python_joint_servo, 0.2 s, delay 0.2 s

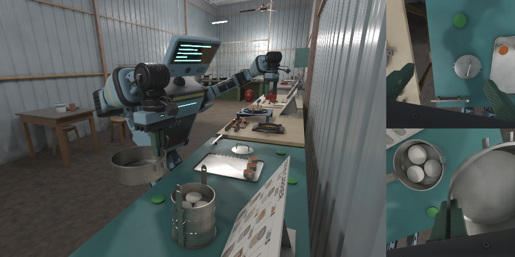R joints 143 57 -100 59 96 -108 -3, 541 -539 306, 1 0 -100, 6 -100 0, 3. L joints 148 55 -95 82 -74 114 -149, 499 390 365, -1 0 -100, 0 -100 0, 110. Torso joints 414. Base. Camera 986 -897 534, -63 72 -28, 76 65 -3
right.servo_j([2.494, 0.993, -1.754, 1.021, 1.674, -1.880, -0.044])
right.gripper.move(0.003)
left.servo_j([2.587, 0.952, -1.652, 1.437, -1.284, 1.994, -2.608])
left.gripper.move(0.110)
torso.move(0.414)
base.move(0.000, 0.000, 0.000)

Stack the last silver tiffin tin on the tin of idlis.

right.servo_j([2.490, 0.997, -1.711, 1.088, 1.673, -1.915, -0.359])
right.gripper.move(0.000)
left.servo_j([2.587, 0.953, -1.652, 1.438, -1.284, 1.993, -2.608])
